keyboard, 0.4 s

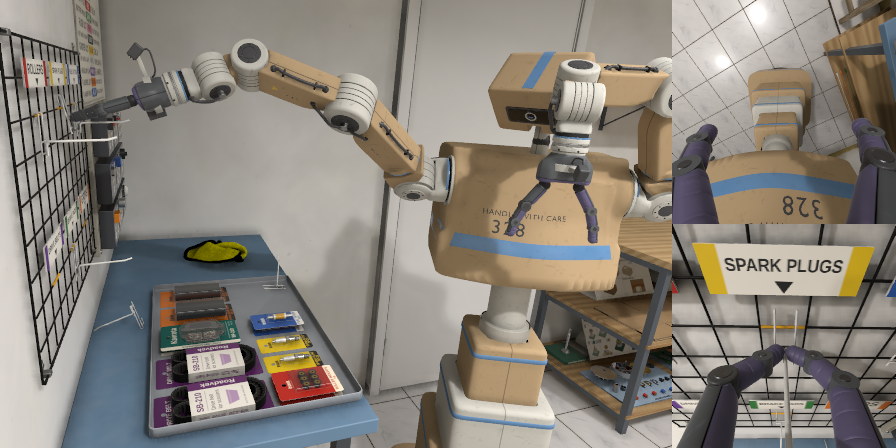R -433 71 808, -89 33 -31, -33 2 94, 0, tips 0 -7 146, 0 9 147. L 417 227 815, 0 100 0, -100 0 9, 126, tips 0 75 146, 0 -74 147. Base. Camera 566, 2 28 96, 100 -7 0

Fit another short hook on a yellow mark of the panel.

R> a4 f8 s2
